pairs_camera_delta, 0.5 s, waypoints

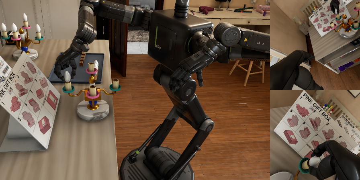R -312 -60 1188, -2 85 52, -96 13 -25, 25, tips 15 26 124, 23 65 125, 6 68 125, -10 42 56, -22 42 51. L 188 -20 946, -6 85 52, 97 -7 22, 96, tips 15 12 123, 21 -106 124, 4 -106 125, -13 -107 122, -28 -104 102. Base. Camera 1652, 5 -85 -52

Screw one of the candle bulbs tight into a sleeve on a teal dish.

R: position x=+1 y=+1 z=+0 rotation rx=-1.0 ry=+53.1 rz=+32.3 grip=-14 thumb thumb_x=+2 thumb_y=+11 thumb_z=-3 index index_x=-1 index_y=-6 index_z=-1 middle middle_x=+1 middle_y=-5 middle_z=-2 ring ring_x=+0 ring_y=-1 ring_z=+1 little little_x=+0 little_y=+0 little_z=+0 | L: position x=+0 y=+0 z=+0 rotation rx=+0.0 ry=+0.0 rz=+0.1 | base forward=+0 left=+1 turn_left=+0.0
